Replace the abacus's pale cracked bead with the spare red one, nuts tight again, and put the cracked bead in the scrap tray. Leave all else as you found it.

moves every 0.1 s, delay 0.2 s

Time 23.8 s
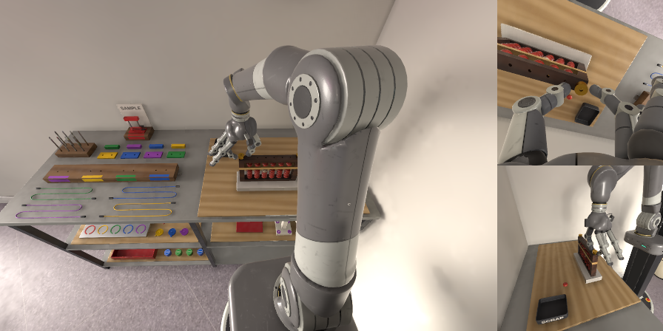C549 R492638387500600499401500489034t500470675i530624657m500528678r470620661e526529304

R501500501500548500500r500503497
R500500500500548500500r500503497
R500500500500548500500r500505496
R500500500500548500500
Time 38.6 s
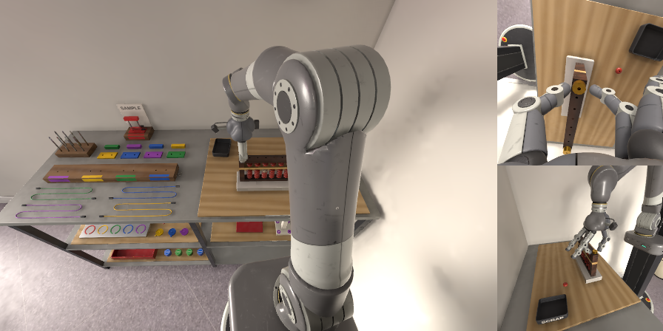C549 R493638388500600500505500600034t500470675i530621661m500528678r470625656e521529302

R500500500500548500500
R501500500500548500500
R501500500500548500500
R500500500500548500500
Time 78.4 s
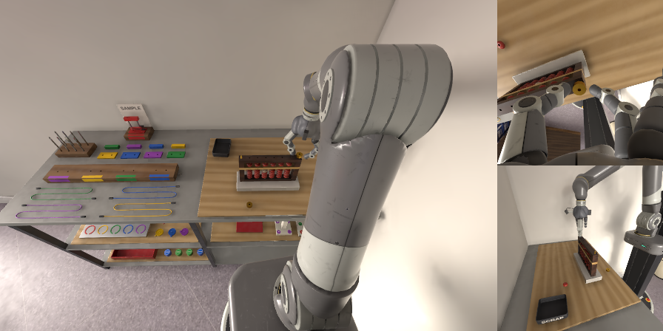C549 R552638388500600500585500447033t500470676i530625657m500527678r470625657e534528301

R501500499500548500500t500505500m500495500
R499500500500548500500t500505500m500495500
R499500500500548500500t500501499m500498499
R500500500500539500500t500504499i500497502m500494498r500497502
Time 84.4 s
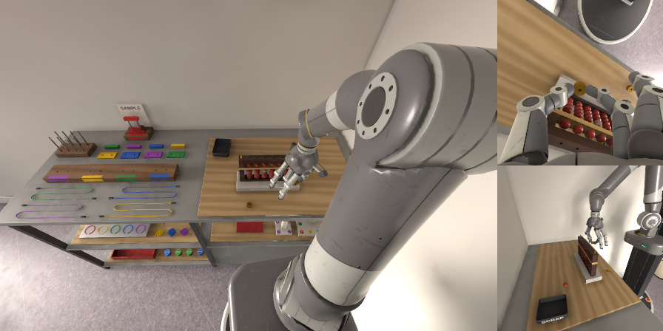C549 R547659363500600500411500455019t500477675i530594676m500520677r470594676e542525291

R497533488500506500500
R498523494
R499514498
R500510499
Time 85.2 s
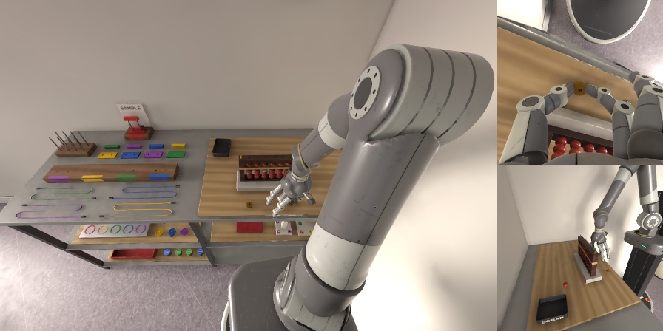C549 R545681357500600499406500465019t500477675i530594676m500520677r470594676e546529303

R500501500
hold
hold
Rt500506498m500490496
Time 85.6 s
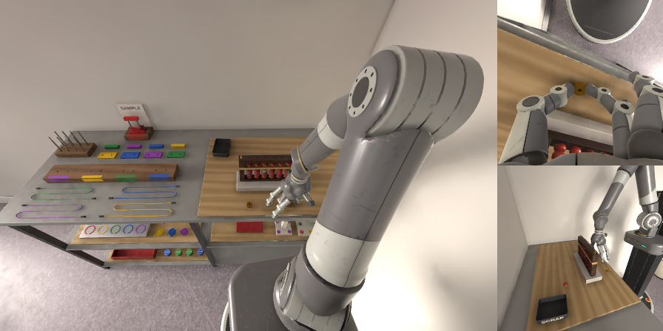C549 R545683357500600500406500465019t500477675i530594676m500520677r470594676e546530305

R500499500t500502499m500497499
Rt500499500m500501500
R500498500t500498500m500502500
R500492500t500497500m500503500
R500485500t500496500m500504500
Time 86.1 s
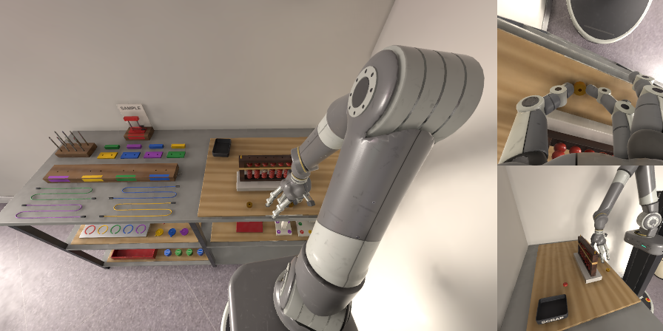C549 R545683357500600500406500465022t500476675i530594676m500521678r470594676e546530304

R500482500t500496500i500514493m500505500r500513493
R500484500i500517491r500517491
R500491500t500498500i500521488r500522488
Ri500515490r500515491
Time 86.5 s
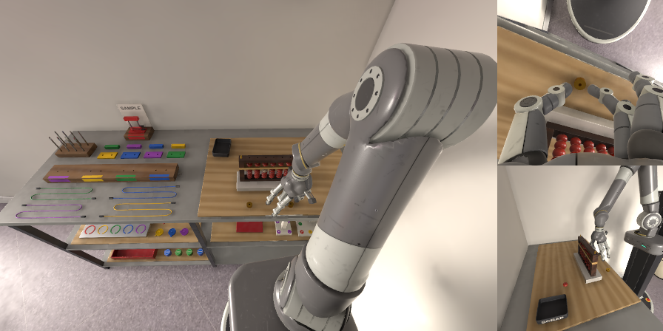C549 R545675357500600500406500465031t500472675i530604671m500526678r470604671e544527298

Ri500512491m500501500r500512491
Ri500509493r500507494
Rt500499500r500505495
Rt500490504i500499501m500509503r500500499
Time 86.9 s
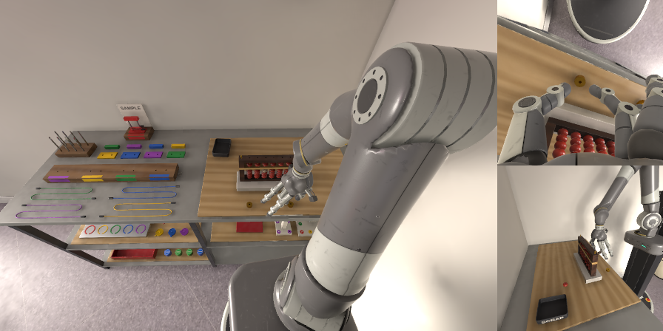C549 R545675357500600500406500465033t500471675i530619661m500527678r470618663e544527297

Rt500470507i500486510m500527505r500488508
Rt500450504i500474517m500550503r500484511
Rt500446497i500472516m500551498r500479511
Rt500461494i500479511m500534496r500489505
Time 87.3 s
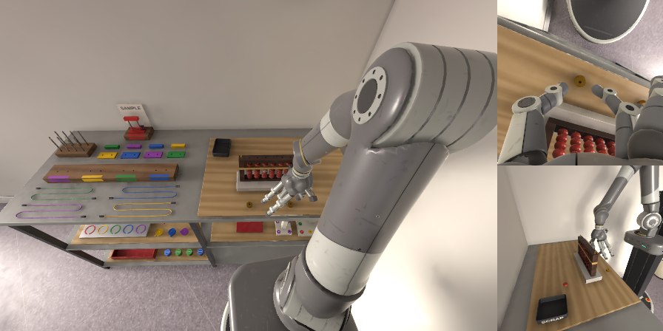C549 R545675357500600500406500465064t500455681i530616664m500543682r470610669e544527297

Rm500519495
Rt500490496i500496502r500496500
Rt500495498r500496501
R500498501500501500500t500501499i500495500m500497499r500493501
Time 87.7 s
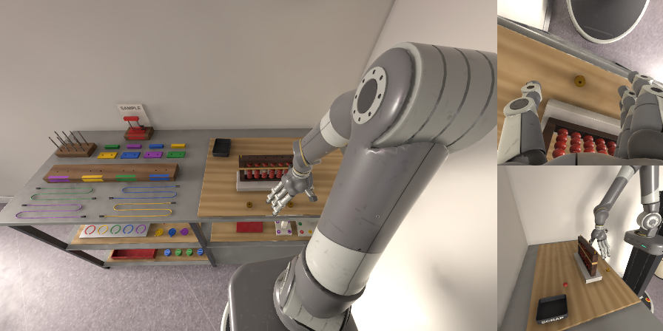C549 R545675357500600500406500465152t500410677i530591678m500588679r470594677e544527297

R499491502500505501500t500511499i500487500m500488500r500487500
R497482503500509501500i500488500m500488500r500488500
R495470506500515500500t500510500i500489500m500488500r500489500
R494459508500521500500t500508500i500489500m500489500r500488500
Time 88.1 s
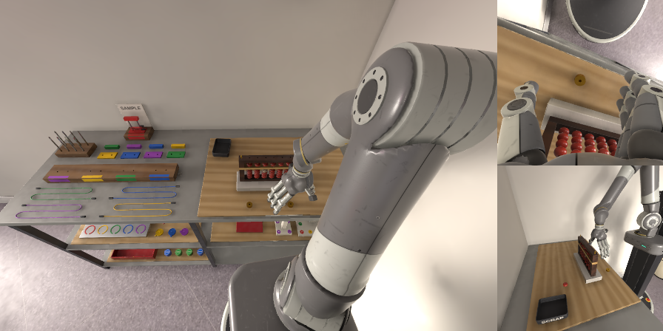C549 R545672357500600500405499470143t500415676i530582678m500581678r470582678e543526294

R493452510500524501500t500507500i500488500m500489500r500488500
R492450510500526501500t500506500i500489500m500489500r500488500
R492452512499527501500t500507500i500489500m500489500r500488500
R491456514499529501500t500507500i500488500m500488500r500488500
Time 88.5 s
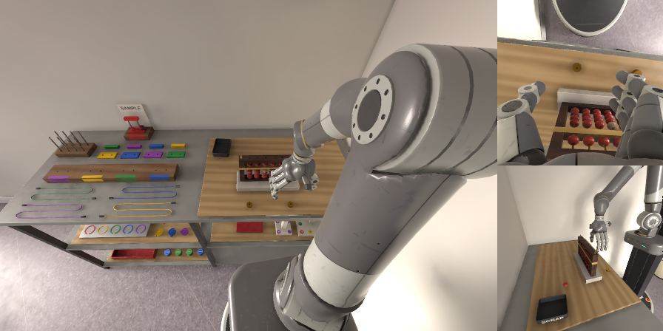C549 R542653361499600501400499502119t500425676i530568678m500568678r470568678e537523282

R488466517500532501500t500508499i500488500m500488500r500488500
R485475520500534501500t500509499i500488500m500488500r500488500
R483484524500537501500t500510499i500488500m500488500r500488500
R481490527501539501500t500510500i500488500m500488500r500488500
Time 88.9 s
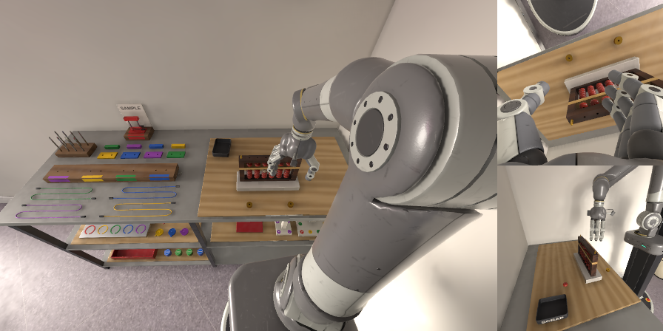C549 R537636368498600502412498548098t500433676i530555678m500554678r470554678e535522279

R480492526501539501500t500511500i500488500m500488500r500488500
R480493525501538501500t500511500i500488500m500488500r500488500
R481494525502537501500t500511500i500489500m500490500r500490500
R483494523502534500500t500512500i500495500m500495500r500495500
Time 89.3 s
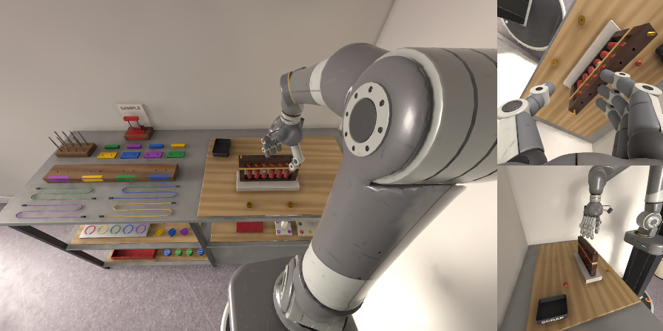C549 R527630380499600504461496592070t500445676i530539678m500538678r470538678e536524287

R488500516501524500500t500512500i500496500m500496500r500496500
R494506508501512501500t500512500r500498500
R499506503501505501500t500508500i500499500m500499500r500499500
Rt500502500i500497500m500498500r500498500
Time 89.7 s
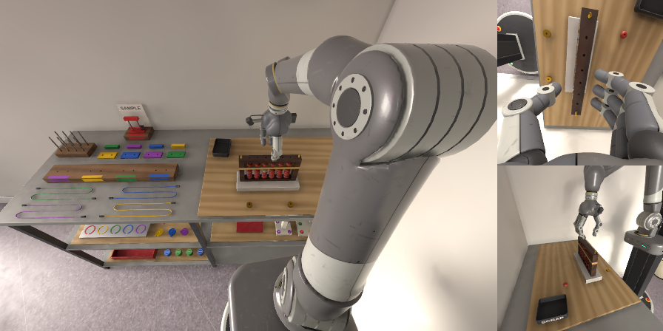C549 R522630388500600505497495600050t500458676i530532678m500532678r470532678e536525293

Rt500502500i500499500m500500499r500499500
Rt500502500m500499500
Rt500506499i500498499m500498499r500498499
Rt500501500i500501500m500501500r500501500
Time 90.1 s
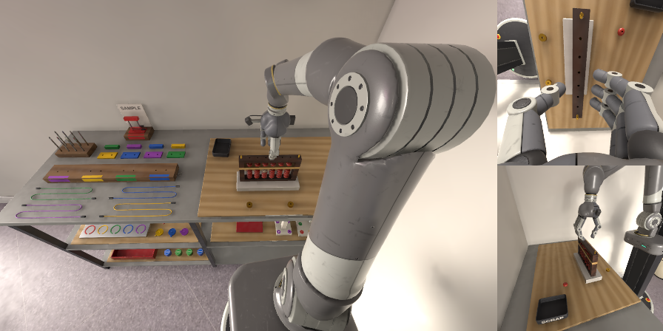C549 R522631388500600506499494600046t500462676i530531678m500531678r470531678e536525293

Rt500504500i500499500m500499500r500499500
Rt500502500i500502500m500501500r500501500
R500501500i500501500r500501500
R500508500
R499516500
R499521500
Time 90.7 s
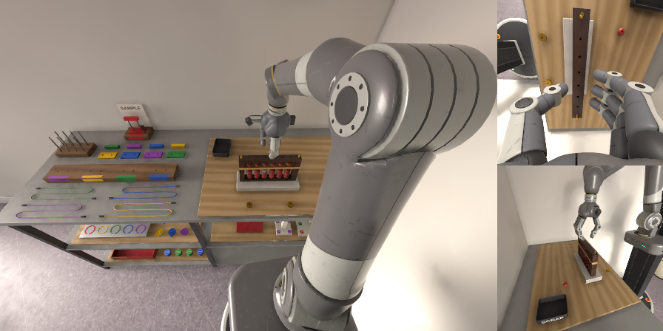C549 R522631388500600506499494600041t500466676i530531678m500531678r470531678e536525294

R500523500
R500521500
R500516500t500503500i500497500m500498500r500497500
R500509499t500511500i500489500m500489500r500489500e504501504
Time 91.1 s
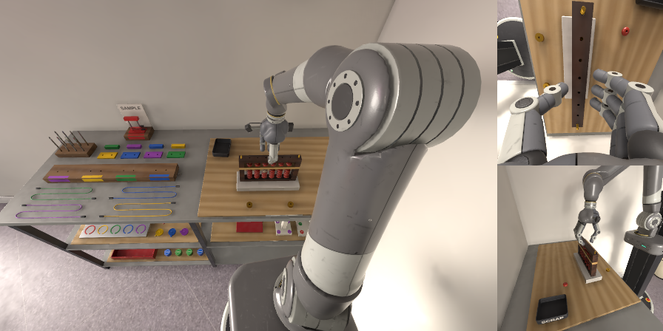C549 R522641388500600505499495600042t500466676i530531678m500531678r470531678e536527298

R500504499t500512500i500489500r500488500
Rt500502500i500499500m500499500r500499500
Rt500510497i500496499m500497499r500496499
Rt500520492i500491497m500492497r500491497
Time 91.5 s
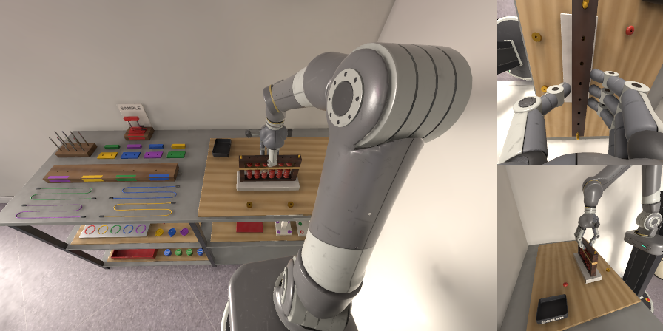C549 R522645388500600506499494600026t500473676i530523678m500523678r470523678e537527299

Rt500527488i500485495m500486495r500486495
Rr500486495
Rt500525489i500484495m500485496r500484495
R500498500
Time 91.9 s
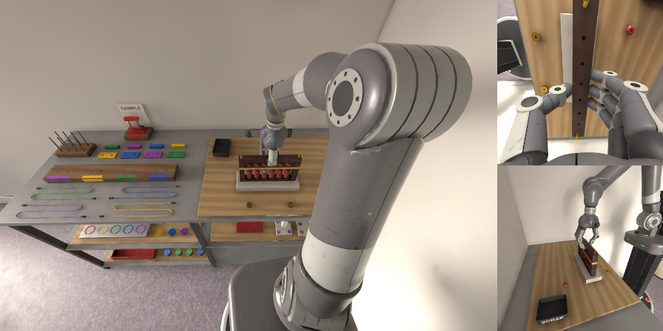C549 R522645388500600506499494600024t500476675i530523678m500524677r470524678e537527299

R500492500
R500484500
R500478500
R500476500
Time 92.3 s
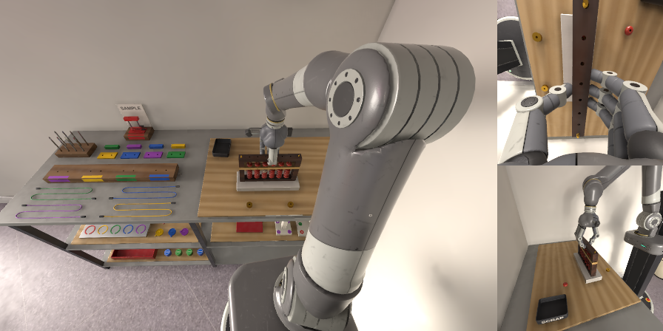C549 R522641388500600506499494600023t500476675i530523678m500523678r470523678e537527297

R500474500
R500475500
R502477503
R504482507
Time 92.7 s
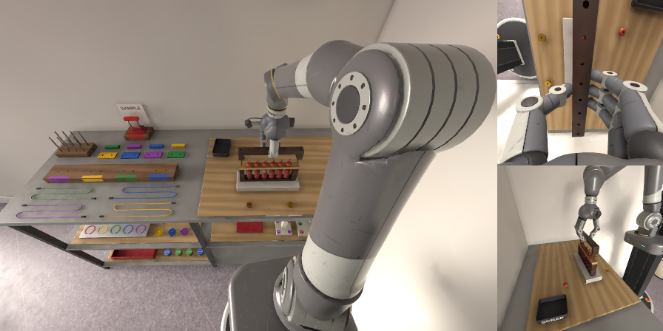C549 R522630388500600506499494600023t500476675i530523678m500523678r470523678e536525293

R509503518
R514527528
R517540533
R517540533
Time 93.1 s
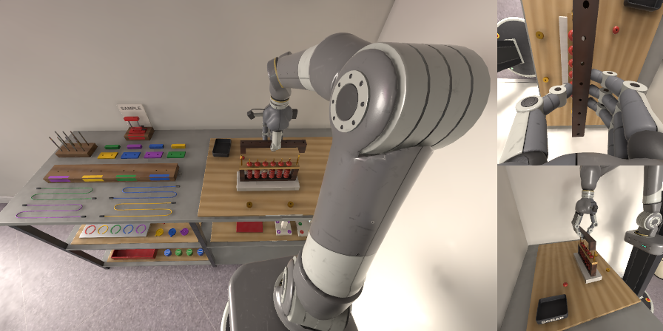C549 R526631395500600505499495600023t500476675i530523678m500523678r470523678e538527300

R516538532
R516539532
R515541529
R513542525
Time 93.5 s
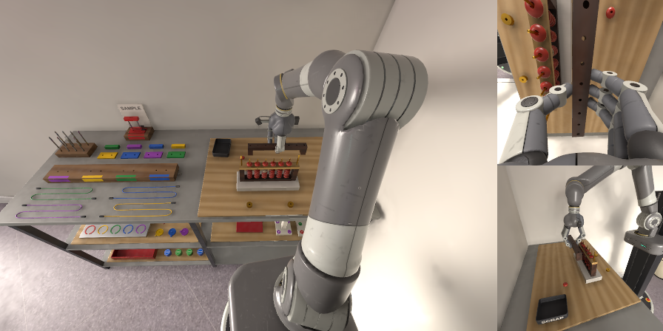C549 R534652411500600505499495600023t500476675i530523678m500523678r470523678e542537318

R508541515
R503538506e506516517
R500526501e505510510
R499514499
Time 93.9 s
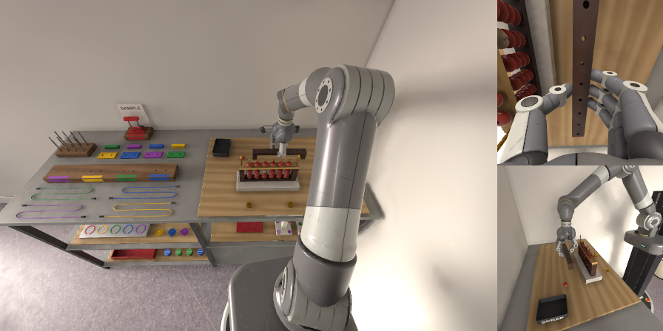C549 R537668417500600505499495600023t500476675i530523678m500523678r470523678e545546330

R499508499
R499508499
R500509500
R500508500
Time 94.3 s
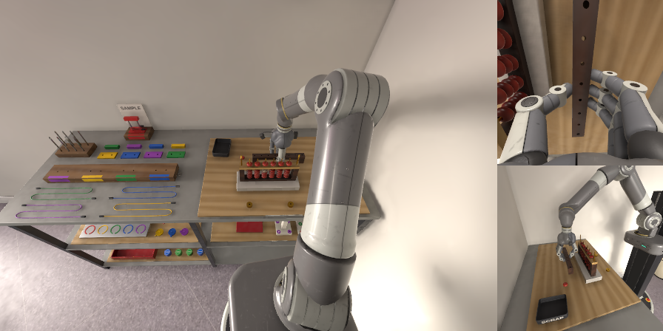C549 R537673417500600506499494600023t500476675i530523678m500523678r470523678e546548332

R500507500
R500507500
R500505500
hold
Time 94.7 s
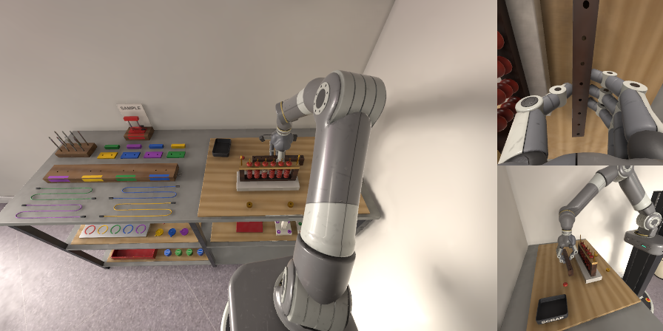C549 R537677417500600506499494600023t500476675i530523678m500523678r470523678e546549334

hold
Rt500520493i500487496m500488496r500487496
R500499500t500508498i500495499m500495499r500495499
Rt500499500i500501500m500501500r500501500
R500498500t500498500i500502500m500502500r500502500
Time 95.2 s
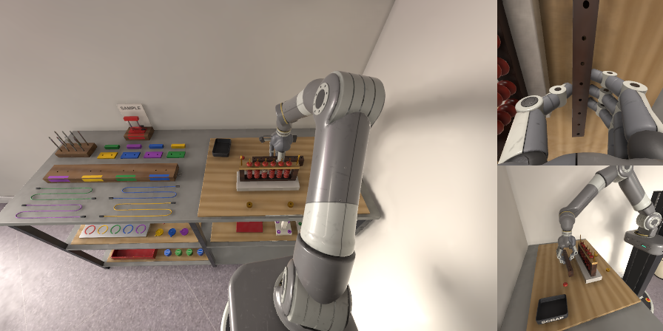C549 R537677417500600506499494600024t500476675i530523678m500523678r470523678e546550334

R500492500t500498499i500503500m500503500r500503500
R500483500t500497500i500504500m500504500r500504500
R500472500t500493500i500506500m500506500r500506500
R500463500
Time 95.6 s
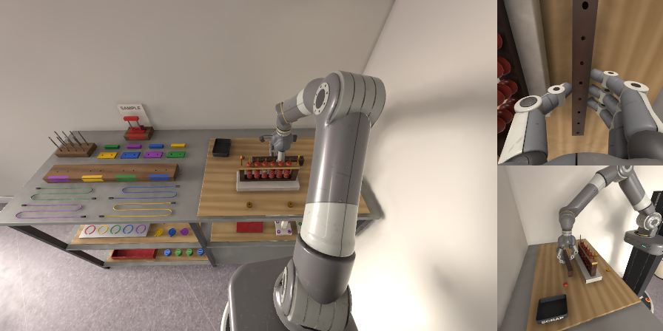C549 R537673417500600506499494600030t500473675i530526678m500526678r470526678e546548332

R500457499
R498454498
R491456493
R483461487
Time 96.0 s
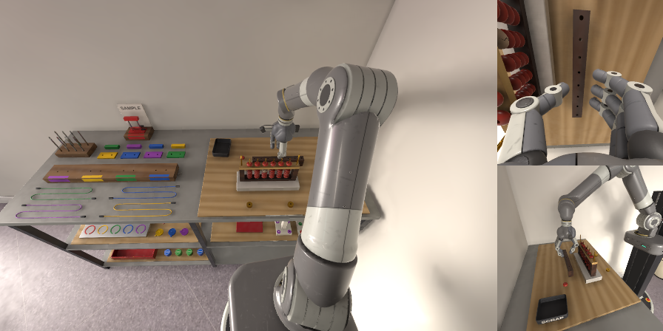C549 R537657417500600506499494600041t500467675i530531678m500531678r470531678e544541324

R479467483
R479471483
R484479487
R489486491
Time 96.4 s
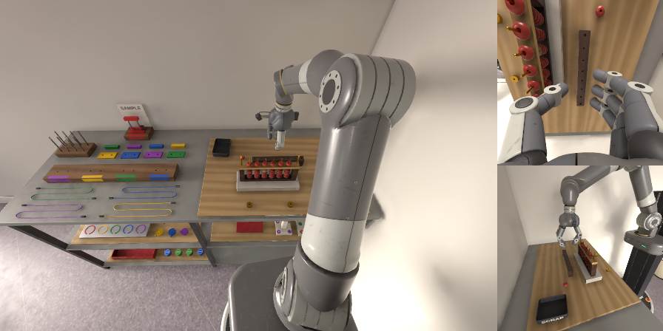C549 R529641411500600506499494600041t500466675i530531678m500531678r470531678e540534314

R495493496
hold
hold
hold
